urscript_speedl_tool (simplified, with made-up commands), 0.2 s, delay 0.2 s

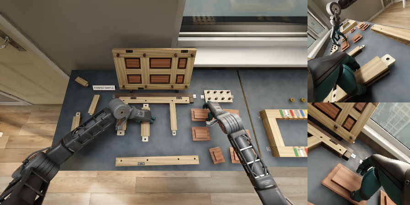R 310 743 222, 0 100 0, 3 0 100, 56, tips 15 11 124, 24 82 125, 6 83 125, -10 40 66. L -48 747 173, 3 100 1, -100 3 1, 38, tips 15 -20 124, 24 -74 125, 6 -73 125, -10 -42 56. Base. Head 0 69. Camera 785, 0 93 36, 100 0 0

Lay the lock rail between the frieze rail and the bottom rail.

right: speedl(in_tool([0.000, 0.000, 0.000, 0.00, 0.00, 0.00]), a=5)
right: rq_move(106)
right: set_thumb([0.000, 0.000, 0.000])
right: set_index([0.000, 0.000, 0.000])
right: set_middle([0.000, 0.000, 0.000])
right: set_ring([0.000, 0.000, 0.000])
left: speedl(in_tool([0.000, 0.007, 0.049, 0.00, 0.00, 0.00]), a=5)
left: rq_move(193)
left: set_thumb([0.000, 0.000, 0.000])
left: set_index([0.000, 0.000, 0.000])
left: set_middle([0.000, 0.000, 0.000])
left: set_ring([0.000, 0.000, 0.000])
set_base([0.000, 0.000, 0.00])
set_head([0.00, 0.00])
